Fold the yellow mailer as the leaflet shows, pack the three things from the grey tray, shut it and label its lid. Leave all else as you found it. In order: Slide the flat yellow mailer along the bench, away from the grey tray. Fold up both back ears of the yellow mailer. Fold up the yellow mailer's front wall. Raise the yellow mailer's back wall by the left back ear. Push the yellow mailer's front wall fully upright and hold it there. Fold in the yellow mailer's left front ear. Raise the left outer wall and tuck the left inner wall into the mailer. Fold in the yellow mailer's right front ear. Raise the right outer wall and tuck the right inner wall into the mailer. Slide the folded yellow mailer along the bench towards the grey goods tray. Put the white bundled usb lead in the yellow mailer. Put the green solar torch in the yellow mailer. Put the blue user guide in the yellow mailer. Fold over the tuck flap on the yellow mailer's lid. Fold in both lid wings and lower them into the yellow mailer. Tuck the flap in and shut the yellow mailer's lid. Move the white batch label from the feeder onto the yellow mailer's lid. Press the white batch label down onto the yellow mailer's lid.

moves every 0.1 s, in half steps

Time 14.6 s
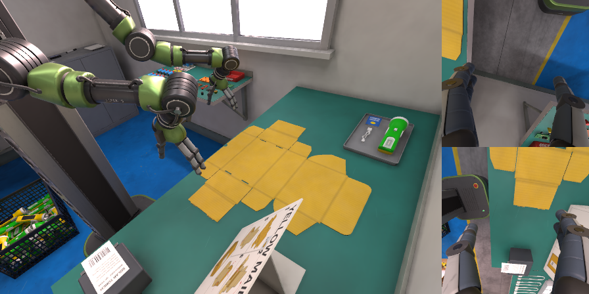C539 R455606368500600500587500451126t500425646i512574647m488574647e386527361 L483627487499600500413500549126t500575645i512426647m488426647e417544466

R496498499t500501500i500499500m500499500 L496498499t500499500i500501500m500501500
R501494490499506497500t500509500i500491500m500491500 L505494485499496496500t500491500i500509500m500509500
R508490475497514495500t500512500i500488500m500488500 L516488461499490491500t500488500i500512500m500512500
R517484453497526491500t500511500i500489500m500489500 L533480429497482482500t500489500i500511500m500511500
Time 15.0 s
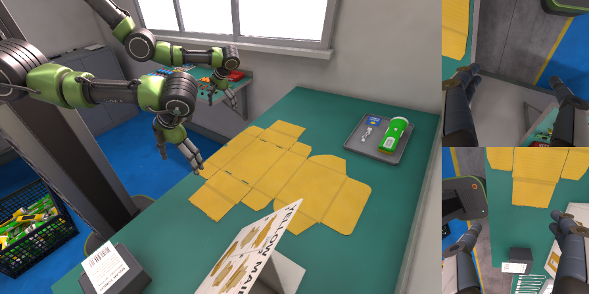C539 R456605366501600499585498448112t500435646i512564647m488564647e386527360 L485626484502600499411502546113t500566646i512436647m488436647e417544465

R527478435496538486500t500510499i500490499m500490499 L546474401497476476500t500489500i500511500m500511500
R531472422497544484500t500511500i500489500m500489500 L554468381494472471500t500489500i500511500m500511500
R528466417497546484500t500511500i500489500m500489500 L555462371493468470500t500489500i500511500m500511500
R524460417498544485500t500512500i500488500m500488500 L552454368490466472500t500489500i500511500m500511500
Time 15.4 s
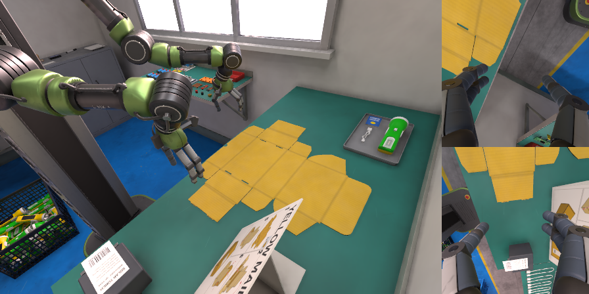C539 R461601354508600496571491430087t500447646i512551647m488551647e384528355 L494621466517599499407516532088t500553646i512448647m488448647e416545460

R521458419498542487500t500511500i500489500m500489500 L550450369488464471500t500489500i500511500m500511500
R519456420498542485500t500511500i500489500m500489500 L545444370488464473500t500489500i500511500m500511500
R519454420498542485500t500503500i500497500m500497500 L541442368484462476500t500499500i500501500m500501500
R519456420500544481500t500512498i500490499m500490499 L537436369482462478500t500492499i500506499m500506499
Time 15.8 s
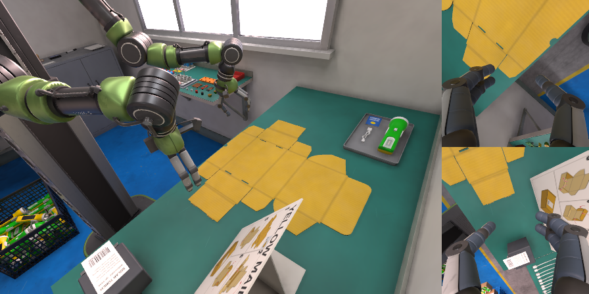C539 R465594341515599493552486416067t500457646i512541647m488541647e381530349 L502613445531595498406531511070t500544646i512457647m488457647e415545455

R519456420500544481500t500502500i500499500m500499500 L533434370479462481500t500496500i500504500m500504500
R517456419500544479500t500512498i500491499m500491499 L530430371476462482500t500492499i500506499m500506499
R516454421501544477500t500498500i500501500m500501500 L528428370476460484500t500482496i500514498m500514498
R514454421501544475500t500498500 L526426372471460485500t500501500i500501500m500501500
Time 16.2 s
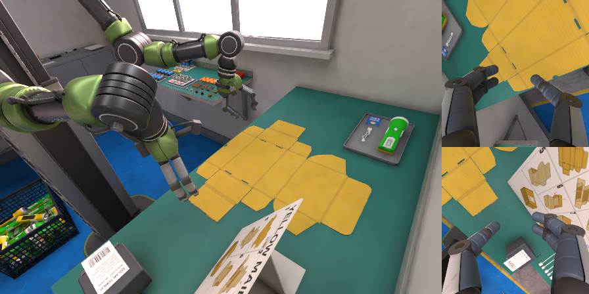C539 R469588328524596488528482406054t500464645i512536646m488536646e378532344 L508602425541591495410540487047t500531644i512467646m488467646e416545449

R514454423503544476500i500502500m500502500 L524426371469458484500t500504501
R512452422504544474500i500501500m500501500 L521424372466458487500
R511450424504544474500 L519422372464456489500
R508448423504546474500 L516420375463456492500
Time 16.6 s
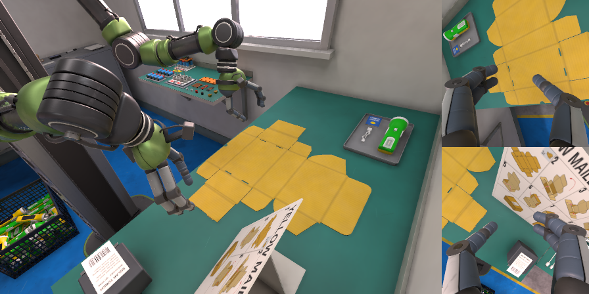C539 R471580316533593483502482402059t500461645i512538646m488538646e373535340 L513590404550586490419542459059t500538646i512463646m488463646e417543444

R508448423506546473500 L514418376459456498500t500501500
R506446422506544473500 L511416378458458501500
R504446421507544471500 L509414377454458506500
R501444423509544471500 L507412378453458510500
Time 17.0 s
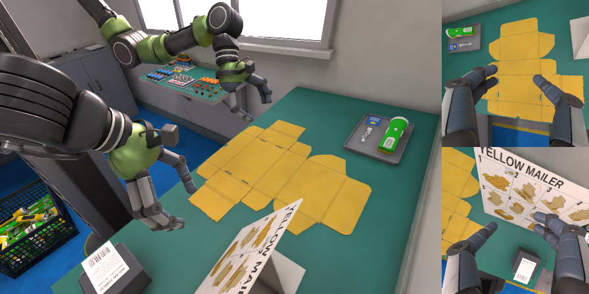C539 R473572303542588478475487404059t500461645i512538646m488538646e369537337 L515577384552584483432529433059t500539646i512463646m488463646e418541439

R501442423509544471500 L504410380452458514500
R499444429510540474500 L503416392455462517500
R500452439509534478500 L502426406460466515500
R499466458507526483500 L500446433469476511500
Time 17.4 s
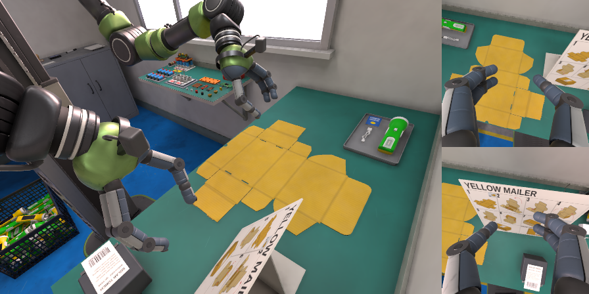C539 R474564292548583473454498411059t500461645i512538646m488538646e366538334 L516565367550583474447506415059t500539646i512463646m488463646e422538434

R499480477 L497468461
hold
R498494499499502497500
hold
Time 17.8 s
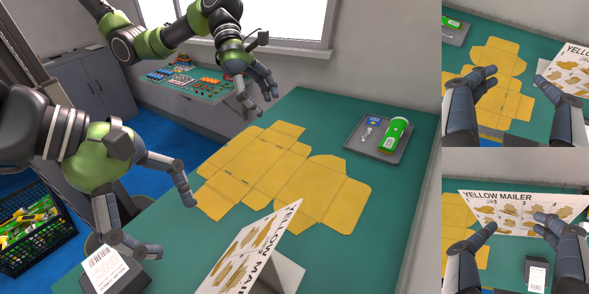C539 R474562290549582471450500413059t500461645i512538646m488538646e365538334 L516562363549582472450500413059t500539646i512463646m488463646e422537433

hold
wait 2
R495498503
L497496503
hold
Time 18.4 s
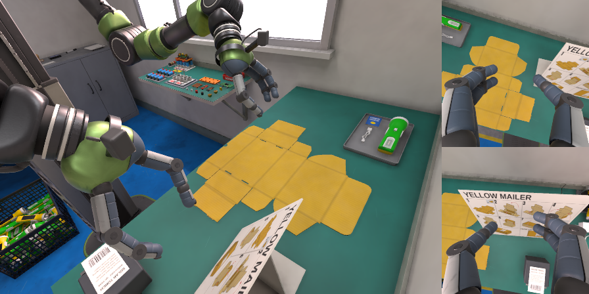C539 R474562290550582471450500413059t500461645i512538646m488538646e365539334 L516562364550582472450500413059t500539646i512463646m488463646e422537433

hold
hold
hold
B500502499
B499508498
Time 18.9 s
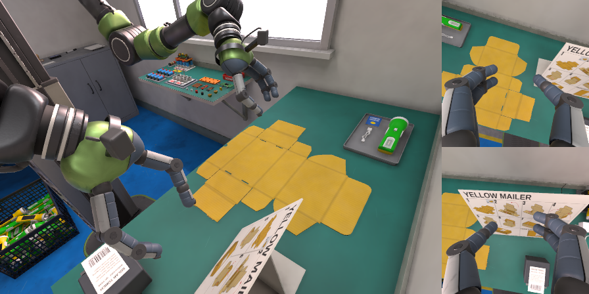C539 R473562290550582471450500413059t500461645i512538646m488538646e365539334 L516562364550582472450500413059t500539646i512463646m488463646e422537433

B497517496
R500496506 B496526493
B495533491
B494541490
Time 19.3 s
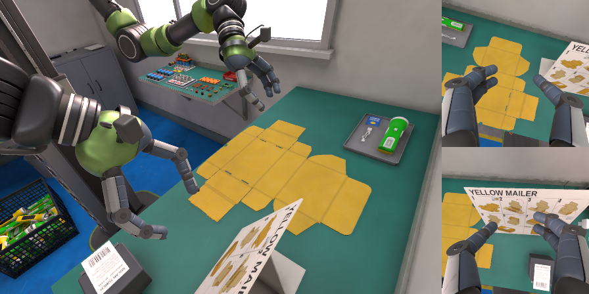C539 R475562298549582470448500414059t500461645i512538646m488538646e367539342 L519562370549582471448500414059t500539646i512463646m488463646e426537440

B493548488
B493554486
B492559484
B491563483
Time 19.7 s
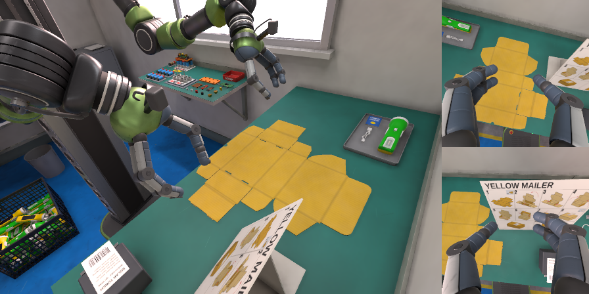C539 R478562313548582468445500417059t500461645i512538646m488538646e372539361 L525562384548582469445500417059t500539646i512463646m488463646e434537457

B491566482
B491569482
B491570482
B490570482
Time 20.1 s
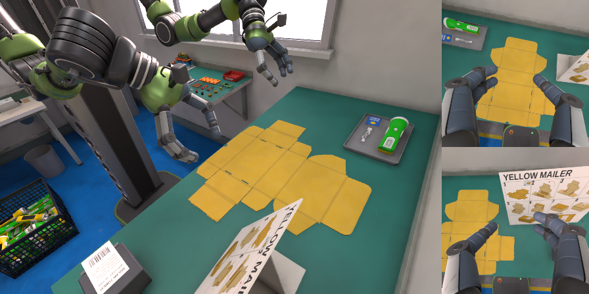C539 R483562332546582466440500420059t500461645i512538646m488538646e379539385 L534562401546582466440500420059t500539646i512463646m488463646e447537478

B491569482
B491568482
B491565483
B491560484
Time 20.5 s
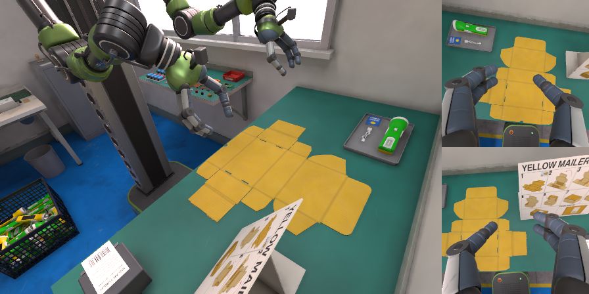C539 R489562351544582463436500423059t500461645i512538646m488538646e388538409 L543562416544582464436500423059t500539646i512463646m488463646e460537498

B492555485
B493549487
B494543489
B495536491
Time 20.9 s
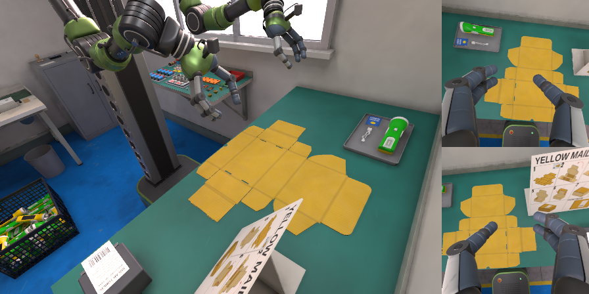C539 R494562364543582462434499425059t500461645i512538646m488538646e395538426 L550562427543582462434500425059t500539646i512463646m488463646e471537512

B496528492
B497519495
B499511497
hold
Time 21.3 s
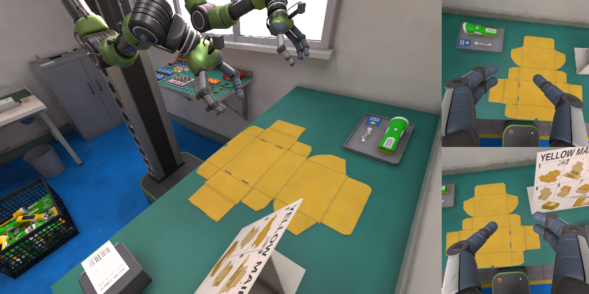C539 R496561368542582461433499426059t500461645i512538646m488538646e399538434 L553562431542582462433500426059t500539646i512463646m488463646e475537518

hold
hold
hold
hold
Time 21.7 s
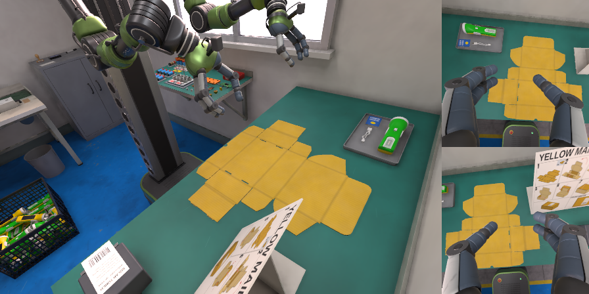C539 R495562367542582461433500426059t500461645i512538646m488538646e399539434 L552562430542582462433500426059t500539646i512463646m488463646e475537518

hold
hold
hold
hold
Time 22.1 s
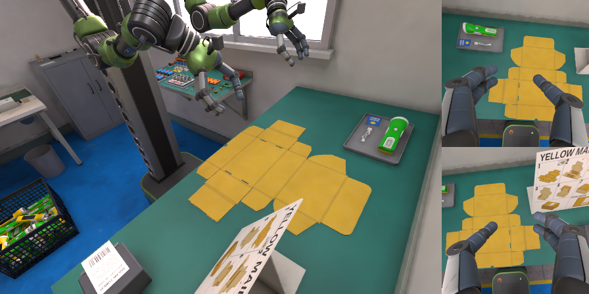C539 R496562368542582461433500426059t500461645i512538646m488538646e399539434 L553562431542582462433500426059t500539646i512463646m488463646e475537518

hold
R497500501 L497500501
R497506503e503506497 L497506503e503506497
R499516504e503516497 L499518504e503516497
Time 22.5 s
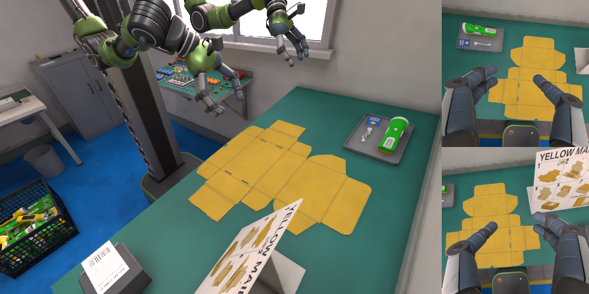C539 R495562368542582461433500426059t500461645i512538646m488538646e399539434 L553562430542582462433500426059t500539646i512463646m488463646e475537518

R499530504e503530497 L499530504e503530497
R499542502e503542497 L499542502e503540497
R498556499e503550497 L498554499e503550497
R498566499e501556498 L498566499e501556498
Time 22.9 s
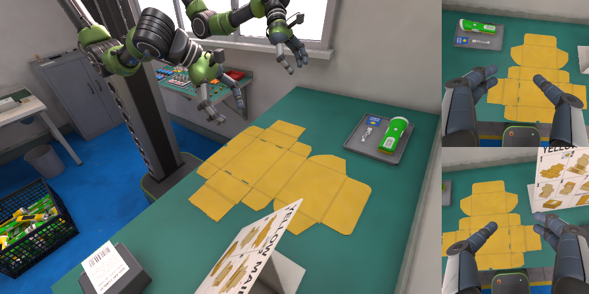C539 R495570368542582461433500426059t500461645i512538646m488538646e399545434 L553570431542582462433500426059t500539646i512463646m488463646e475544518

R497566501e501558498 L497566501e501558498
R497564501e501558498 L497566501e501558498
R497560503e503556499 L497560503e503556499
R497554501e503554497 L497556503e503554497
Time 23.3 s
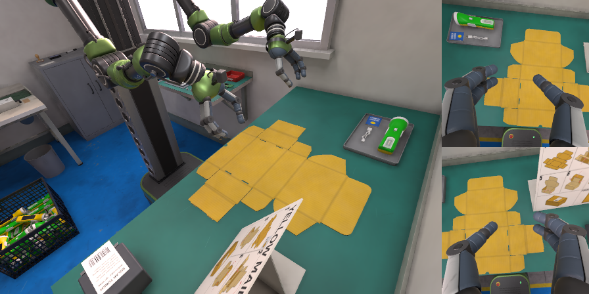C539 R495580368542582461433500426059t500461645i512538646m488538646e398554434 L553580430542582462433500426059t500539646i512463646m488463646e475553519

R497554501e503554497 L497554501e503554497
R499554502e503554497 L497556501e503554497
R499554502e503554497 L497554501e503554497
R499556502e503554497 L497556501e503554497
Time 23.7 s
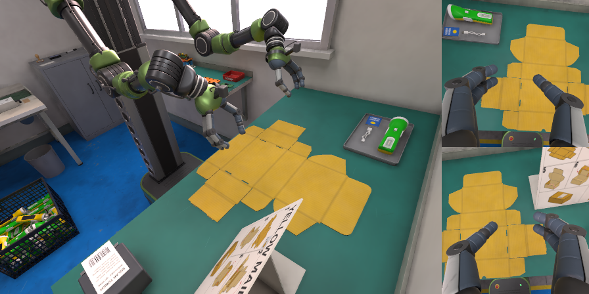C539 R495589368542582461433500426059t500461645i512538646m488538646e398563434 L553589430542582462433500426059t500539646i512463646m488463646e475562519

R497554501e503554497 L499552502e503554497
R497554501e503554497 L499554502e503554497
R497556501e503554497 L499554502e503554497
R497556501e503554497 L497556501e503554497
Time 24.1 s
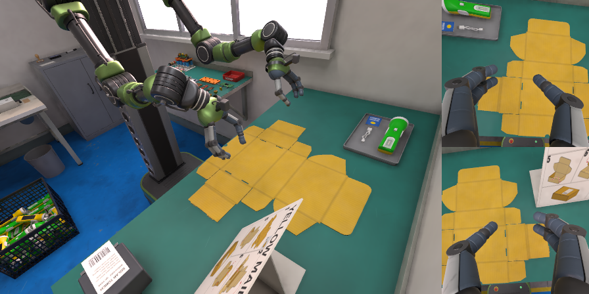C539 R495598368542582461433500426059t500461645i512538646m488538646e398572434 L553598430542582462433500426059t500539646i512463646m488463646e475571518

R499556502e503554497 L497556501e503554497
R499554502e503554497 L497554501e503554497
R499554502e503554497 L497554501e503554497
R497554501e503554497 L497556501e503554497
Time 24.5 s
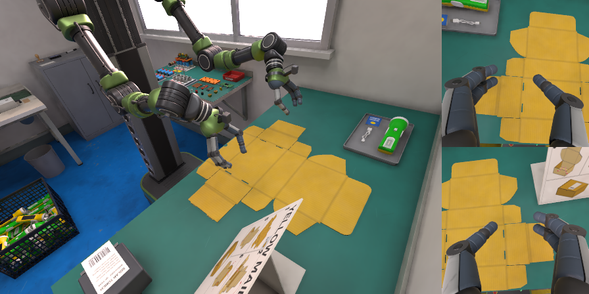C539 R495607368542582461433500426059t500461645i512538646m488538646e398581434 L553607430542582462433500426059t500539646i512463646m488463646e475580518

R497554501e503554497 L497554501e503554497
R497554501e503554497 L499556502e503554497
R497552501e503554497 L499550502e503554497
R497544501e506552495 L499544502e506552495
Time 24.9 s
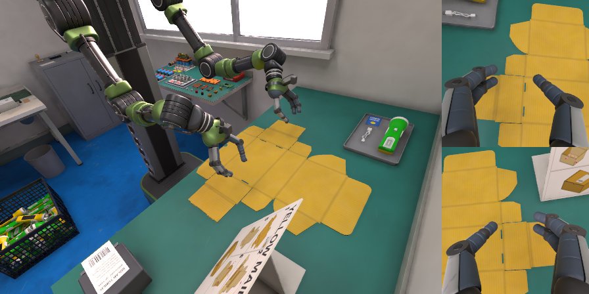C539 R495615368542582461433500426059t500461645i512538646m488538646e398590434 L553615430542582462433500426059t500539646i512463646m488463646e475589518

R499530502e506542495 L497530501e506542495
R499516502 L497518501
hold
hold
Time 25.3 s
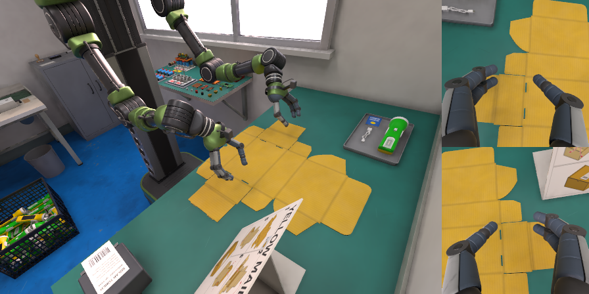C539 R495619368542582461433500426059t500461645i512538646m488538646e399596434 L553619430542582462433500426059t500539646i512463646m488463646e476595518

hold
R508522496 L508520496
R518544489 L520542490
R532570479 L534568479
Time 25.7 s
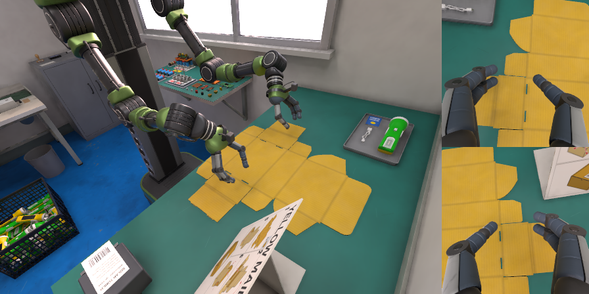C539 R497623367542582461433500426059t500461645i512538646m488538646e399596433 L554623429542582462433500426059t500539646i512463646m488463646e476594518

R541588475 L541584475
R539592475 L539592475
R531588480 L533586481
R519576485 L521576488
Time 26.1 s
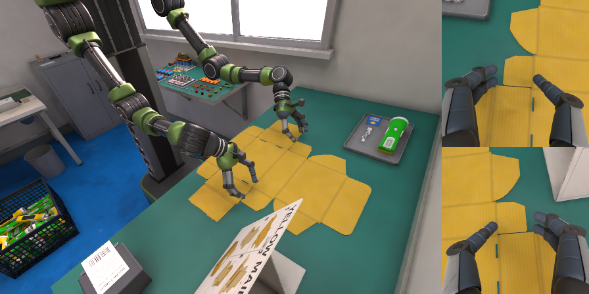C539 R503636363542582461433500426059t500461645i512538646m488538646e403592430 L560635426542582462433500426059t500539646i512463646m488463646e481590515

R511564493 L511562493
R503550497 L503550497
R500538500 L500538500
R498528499 L499530502
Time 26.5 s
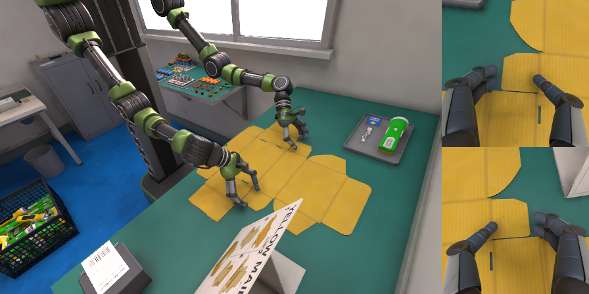C539 R505646362542582461433500426059t500461645i512538646m488538646e405589429 L562645425542582462433500426059t500539646i512463646m488463646e483587513

R497520501 L499520502
R497514501 L499512502
Rm500501501
Lm500498501
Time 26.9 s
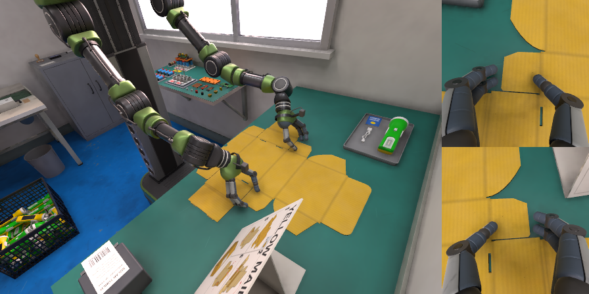C539 R505646362542581460433499426059t500461645i512538646m488537646e406589428 L562646425543582462433501426059t500539646i512463646m488463646e483586513

hold
hold
R495510509m500502502 L491506501
R493508517 L484504505m500497502
R487506527 L471502512
